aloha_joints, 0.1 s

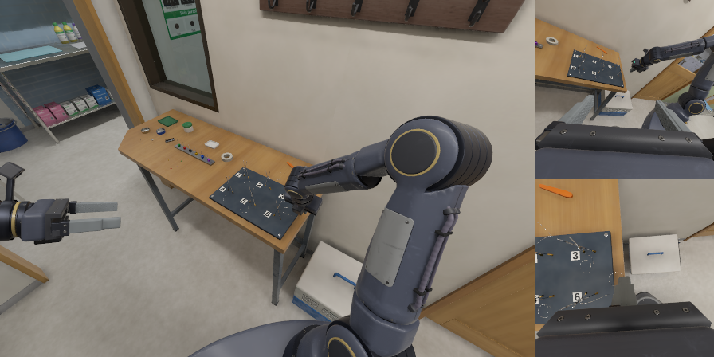R joints -4 27 -2 114 -60 42 96, 467 -269 948, 25 -28 -93, -75 -67 0, 0. L joints 26 5 0 100 43 85 96, 405 230 1181, 20 -87 -45, -80 -41 44, 110. Torso joints 540. Camera 51 -21 1558, 69 -19 -70, -26 -97 0
[0.448, 0.088, 0.000, 1.746, 0.758, 1.486, 1.677, 1.00, -0.076, 0.464, -0.033, 1.984, -1.055, 0.729, 1.676, 0.00, 0.540]

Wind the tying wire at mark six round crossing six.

[0.448, 0.088, 0.000, 1.745, 0.758, 1.486, 1.678, 1.00, -0.025, 0.548, -0.018, 1.823, -1.045, 0.711, 1.492, 0.00, 0.540]
